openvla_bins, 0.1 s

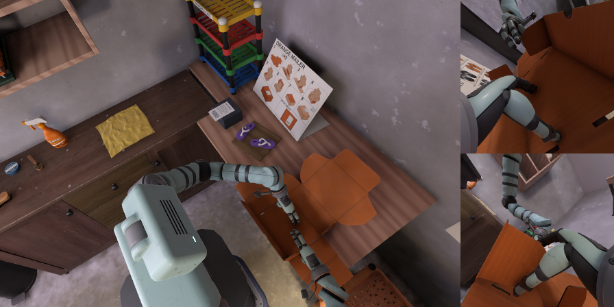R 247 332 1015, -18 -17 97, -35 -91 -23, 81, tips 13 -12 103, 18 89 104, 4 90 106. L 230 248 1132, 15 55 82, -60 -61 52, 81, tips 13 11 102, 18 -89 104, 3 -90 105. Base. Camera 1941, -12 -53 -84

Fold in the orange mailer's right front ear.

120 124 133 127 123 118 255 128 128 128 128 128 128 128 128 128 128 128 128 128 128 128 232 128 128 128 128 128 128 128 128 128 128 128 128
